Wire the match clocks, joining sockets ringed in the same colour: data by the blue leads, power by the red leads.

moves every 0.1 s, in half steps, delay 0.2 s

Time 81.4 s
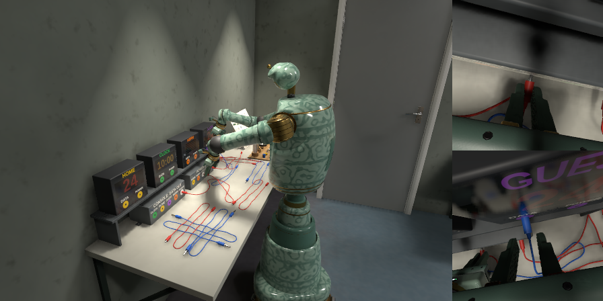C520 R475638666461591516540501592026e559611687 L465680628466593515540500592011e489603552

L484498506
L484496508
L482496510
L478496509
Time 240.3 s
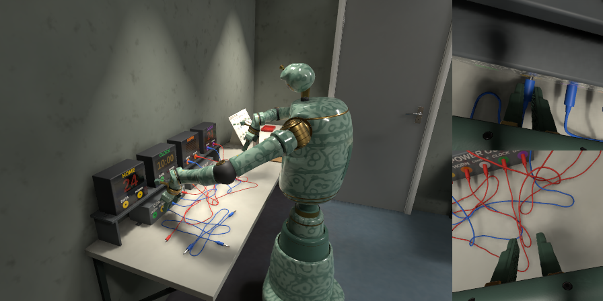C520 R525638629463591517540500592026e585594681 L421680529462591517540500592013e496606479

L478498509
hold
L482498508
L486498506
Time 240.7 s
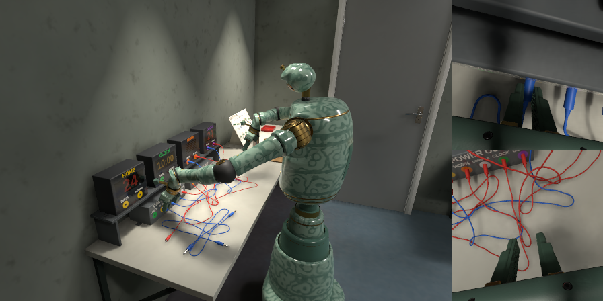C520 R525638629462591517540500592026e585594680 L421680530463591517540500592013e496606481

L488498504
L492498504
L496498502
L498498502
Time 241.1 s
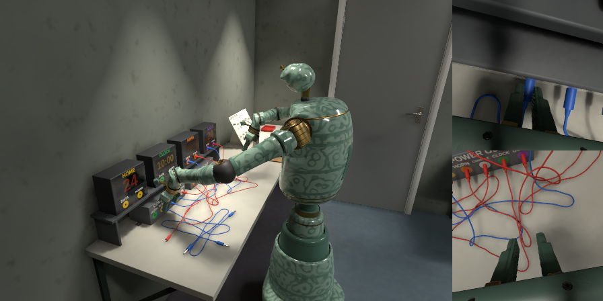C520 R525638629463591517540500592026e585594681 L421680530463591517540500592013e496606480

L502496500
L504496500
hold
hold
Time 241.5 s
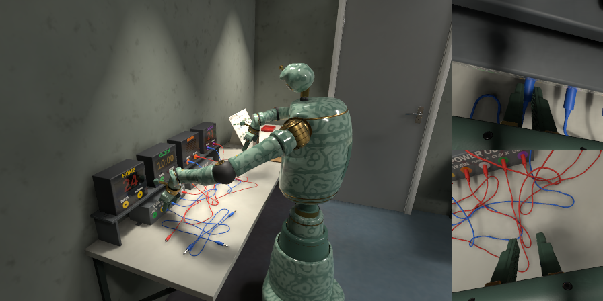C520 R524638629463591517540500592026e585594681 L421680530462591517540500592013e496606479

L502498500500500500514
L500498500
hold
L502496500
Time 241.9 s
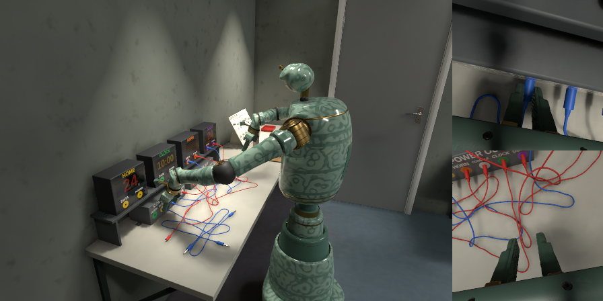C520 R524638629463591517540500592026e585594681 L421681530462591517540500592013e496606479

L508486496
L516472492
L524460483500494500500
L533452475500484500500e507468450
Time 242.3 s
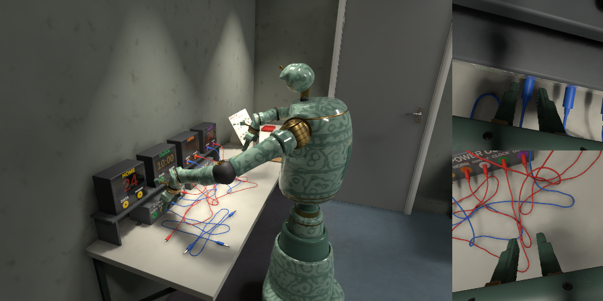C520 R524638629463591517540500592026e585594681 L421680530462591517540500592027e497606478

L537452463500472498500
L541454453500460498500
L546458443500450498500
L546460435500444496500
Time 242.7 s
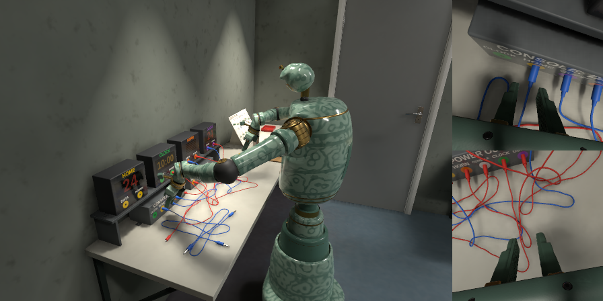C520 R524638629463591517540500592026e585593680 L427670524460591513529500596027e498600467

L546466433500440496500
L548474435500438496500
L548486435498438496500
L548500433498438498500
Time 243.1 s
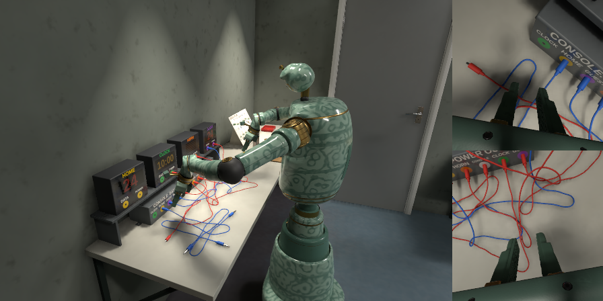C520 R525638629463591517540500592026e585593680 L437661512459591497490499599027e503595457

L548512433500438498500
L550522433502440496500
L550524433500440496500
L548524435500440498500
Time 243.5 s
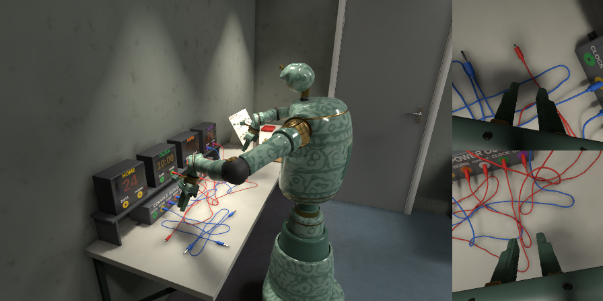C520 R525638629463591517540500592026e585593681 L447661498466592480447499585027e506592451

L544522443500446498500
L537518453500454498500
L527514465500466500500
L517508478500480500500
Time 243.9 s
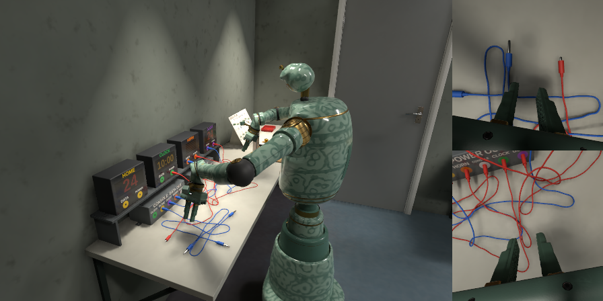C520 R525638629463591517540500592026e585593681 L457666485479592469417500555027e510592446

L508504488500490500500
hold
hold
hold
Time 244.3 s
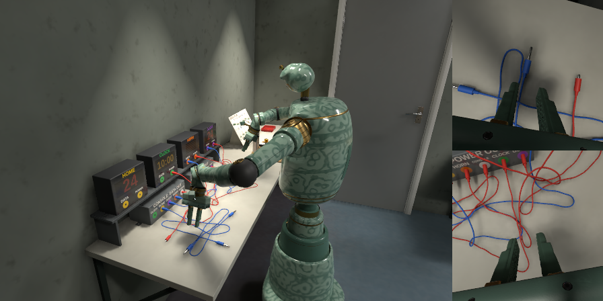C520 R525638629463591517540500592026e585593681 L461668479484593465408500540027e512591445

L496506490500500500497
L491514478500500500493
L483528460
L477540445500502500495
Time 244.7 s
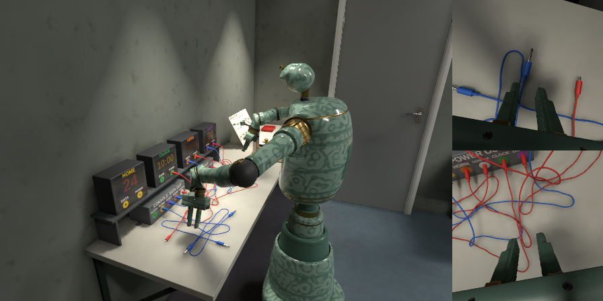C520 R525638629463591517540500592026e585593681 L461669478485593465408500539020e512591445

L474546437
L476546441502502500500e500502500
L483544458e498506504
L489538474
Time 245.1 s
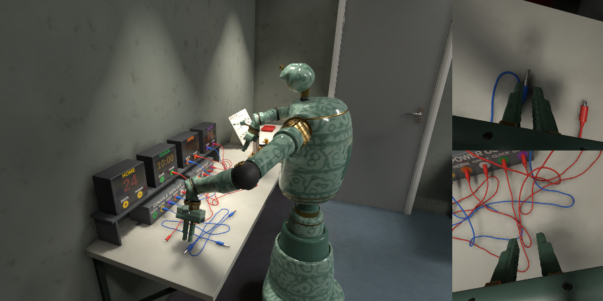C520 R525638629463591517540500592026e585593681 L456678466485593465408500540015e514593444

L494530488
L498518496
L502508502
L502502502
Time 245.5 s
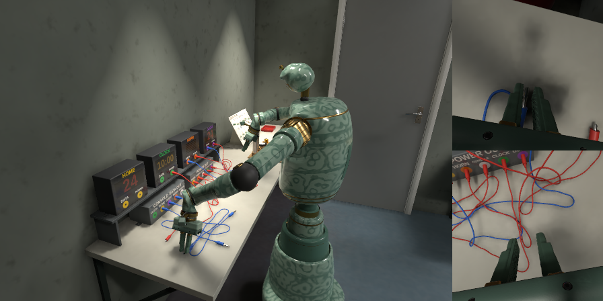C520 R525638629463591517540500592026e585593681 L454686461485593466409500541015e513595445

hold
hold
L502504500
L502508498500500500486
hold
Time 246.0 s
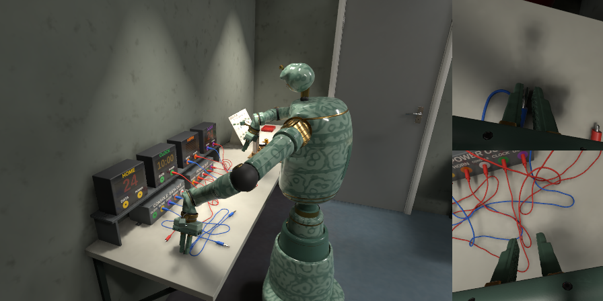C520 R525638629463591517540500592026e585593681 L454687461485593466409500541015e513596445

hold
hold
L500500500
L492500504
L484500508
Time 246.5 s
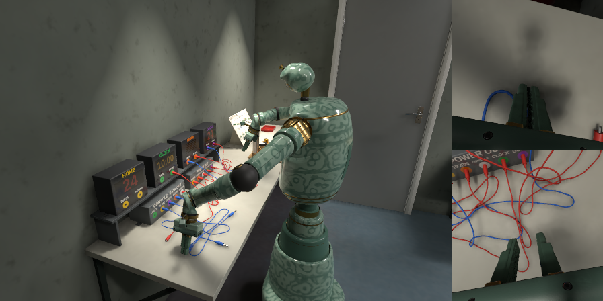C520 R525638629463591517540500592026e585593681 L454687461485593466409500541005e513596445

L480500509
L482498510500500500518
L488498506
hold
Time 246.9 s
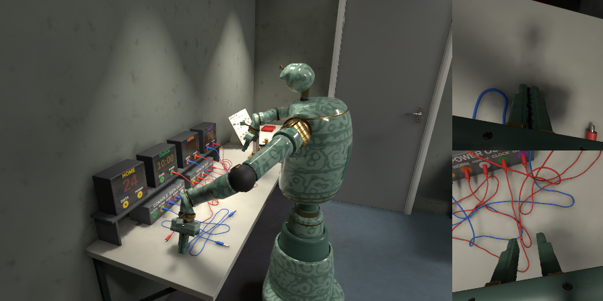C520 R525638629463591517540500592026e585593680 L451688462485593466409500541005e511597448

L500500500
L502500502
L506498510
L511498520
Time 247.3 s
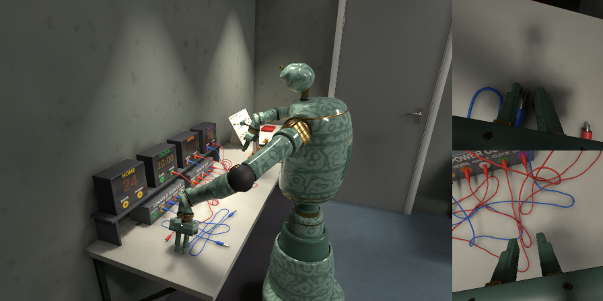C520 R525638629463591517540500592026e585593680 L450688463485593466409500541023e510598449

L513498528
L515498532
L513498528
L511500520
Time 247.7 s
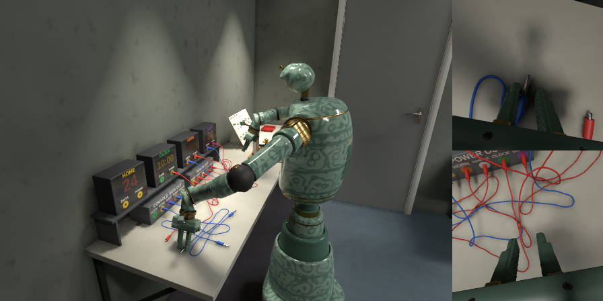C520 R525638629463591517540500592026e585593681 L452687468485593466409500541023e510598449

L508500510
L504500504
hold
hold
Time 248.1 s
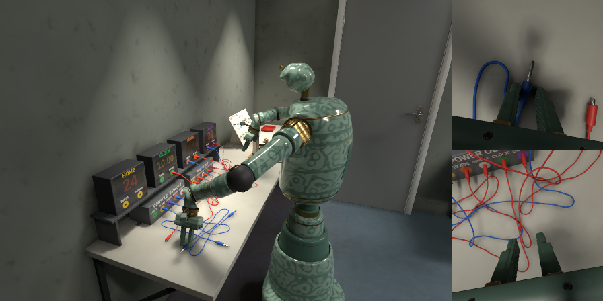C520 R525638629463591517540500592026e585593680 L454687471485593466409500541023e510599450

hold
hold
L502502502
L506504502500500500477
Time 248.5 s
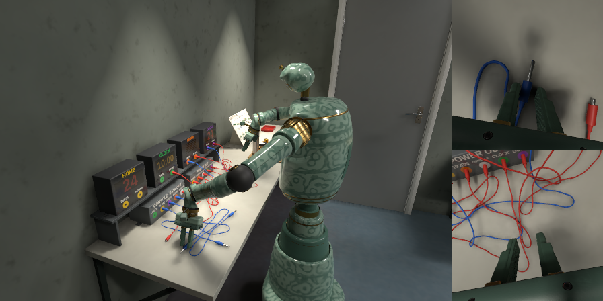C520 R525638629463591517540500592026e585593680 L454687471485593466409500541023e510599450

L506504502
hold
hold
hold
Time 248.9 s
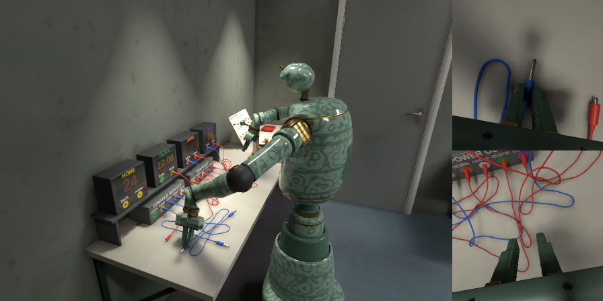C520 R525638629463591517540500592026e585593681 L454688472485593466409500541013e510599450

L500494500
L500484500
L498468502500504500500
L496458508500510500500
L488448518500520500500
L481444528500532500500
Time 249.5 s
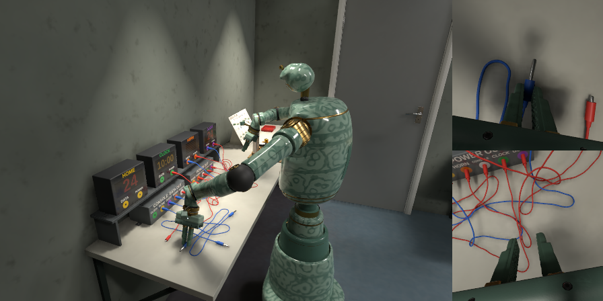C520 R524638629463591517540500592026e585593681 L454685472484593466409500542013e510597449

L473444537500544500500
L469446545500554500500
L467448549500558502500
L467456549500558502500
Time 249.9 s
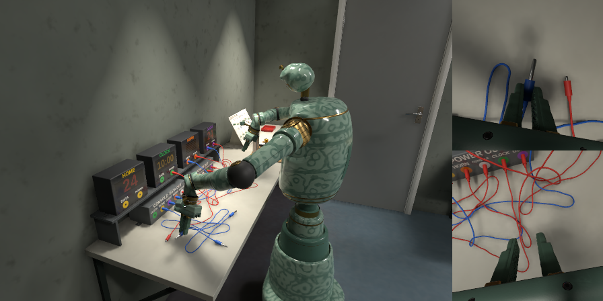C520 R525638629463591517540500592026e585593681 L450674478477593471421500561013e510594447

L469468549500558500500e492490506
L473486547500558500500e490494510
L475504545500558500500
L477518545500558500500
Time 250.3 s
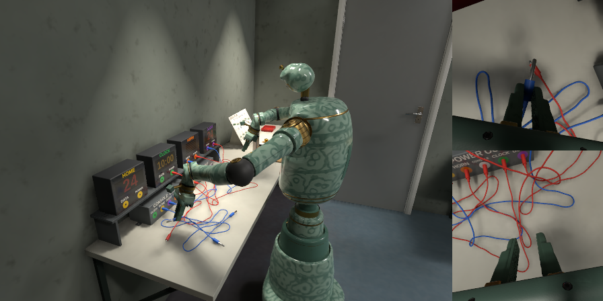C520 R525638629463591517540500592026e585593680 L443664488467593483454500589013e509591448

L479526545500558502500
L481528546502558502500
L479528543502556502500
L473528543500552500500
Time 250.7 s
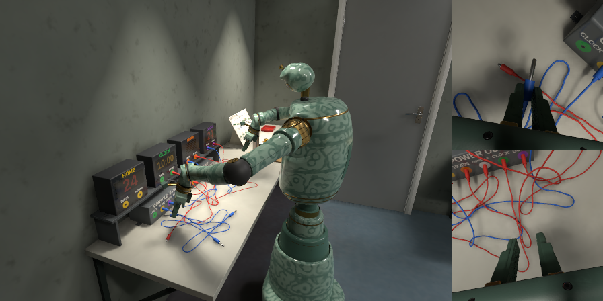C520 R525638629463591517540500592026e585593680 L437668498463593498495500600013e507593451

L467528539500542500500
L461526535500532502500
L463524527500518502500
L467522519500508502500
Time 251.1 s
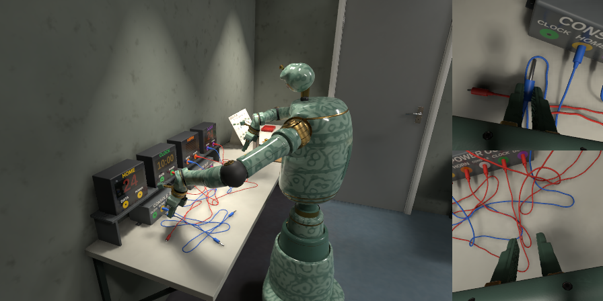C520 R525638629463591517540500592026e585593680 L432674507465593512532500595013e504598457

L478518511
L488512506
hold
hold
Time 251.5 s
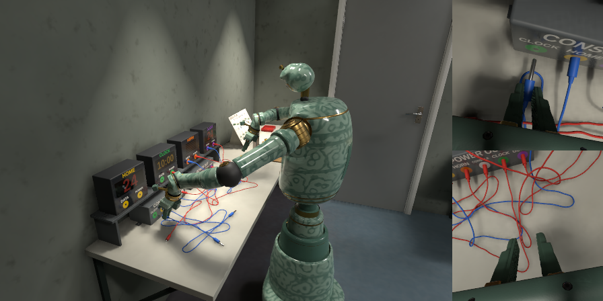C520 R524638629463591517540500592026e585593680 L425679512466593516540500592013e500602466

hold
L498500500498500496500
L496502500496500492500
L494500504496500492500
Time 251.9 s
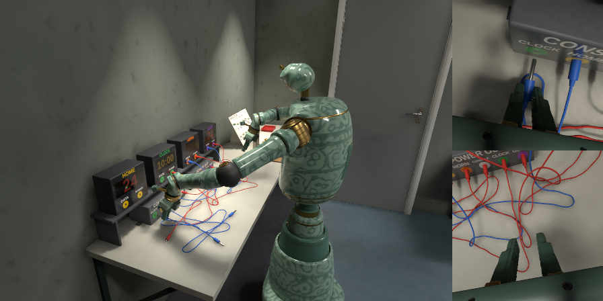C520 R525638629463591517540500592026e585593680 L424680512466593515540500592013e500603466

L492498504
L490498504
L490498504
L490498504
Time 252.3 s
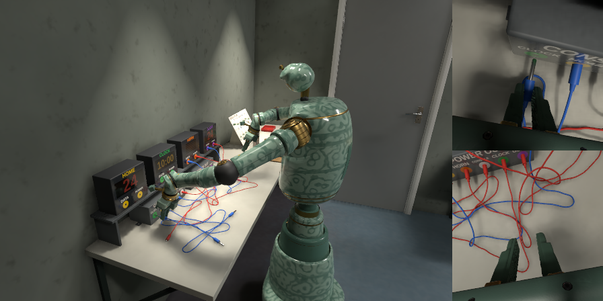C520 R525638629463591517540500592026e585593680 L422680512470594513540500592013e498603471

L490498506
L488500506
L486500508
L486502506
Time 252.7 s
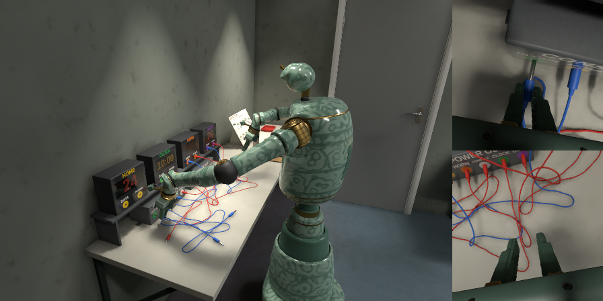C520 R525638629463591517540500592026e585593680 L421680513470595513540500591013e497603473

L488500506
L488498506
L486500506
L486500506
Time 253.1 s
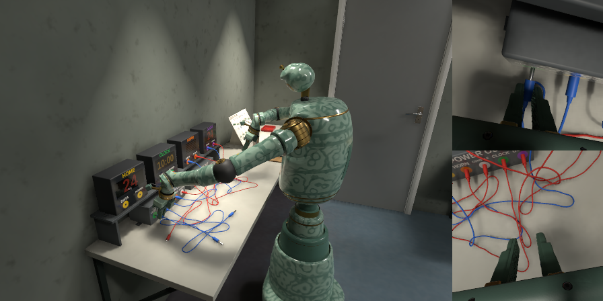C520 R525638629463591517540500592026e585593680 L419680514470595513540500591013e496604476

L488498506
L484500506
L482500508
L480500509
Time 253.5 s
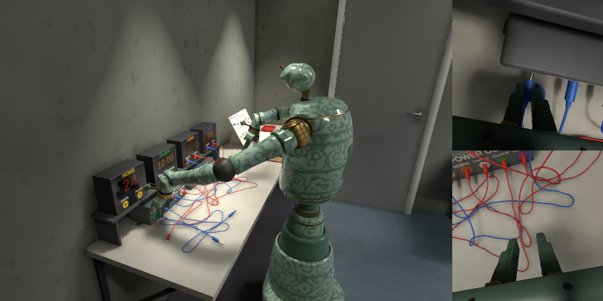C520 R525638629463591517540500592026e585593680 L417680515471595513541500591013e495604480

L478500509
L480500509
L480498507
L478498509
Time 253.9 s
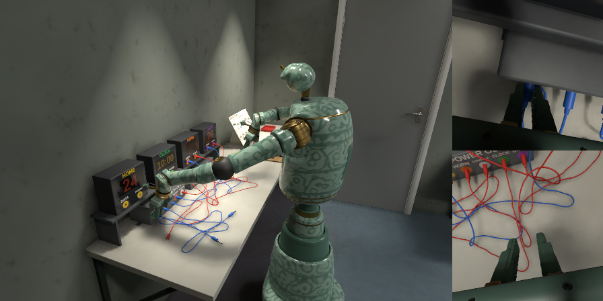C520 R525638629463591517540500592026e585593680 L415680516471595513541500591013e495604484

L472498511
L472498511502498506500
L496504500500500500500
hold
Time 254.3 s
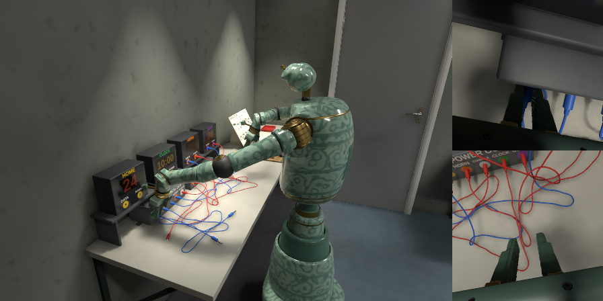C520 R526638629462591517540500592026e585593680 L415680516473596512541500591013e494604488

hold
hold
hold
hold
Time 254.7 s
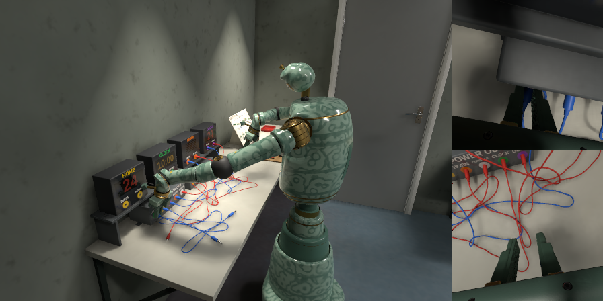C520 R525638629463591517540500592026e585593681 L415680516474596512541500591013e494604487

L498502502
L502502500
L504502500
L506500498
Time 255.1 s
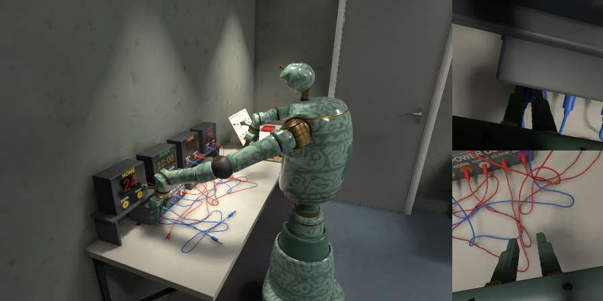C520 R525638629463591517540500592026e585593680 L415680516473596512541500591013e494604486

hold
hold
hold
L502502500500500500514
L498504502
